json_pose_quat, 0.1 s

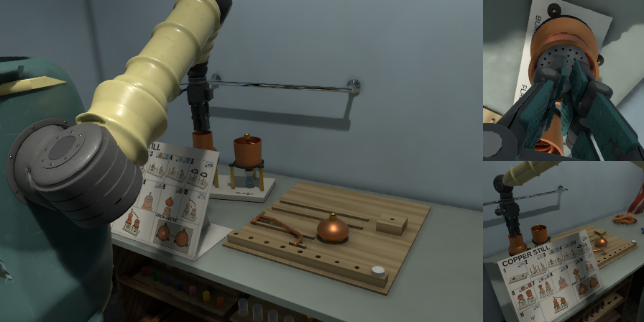R 814 231 1006, -1 -1 -100, 95 32 -1, 7. Camera -267 -781 1397, 74 58 -34, 60 -80 -6
{"arm": {"position": [0.814, 0.231, 1.006], "rotation": [0.001, -0.582, -0.813, 0.005], "gripper": 0.007}}

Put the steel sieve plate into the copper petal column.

{"arm": {"position": [0.813, 0.231, 1.000], "gripper": 0.000}}
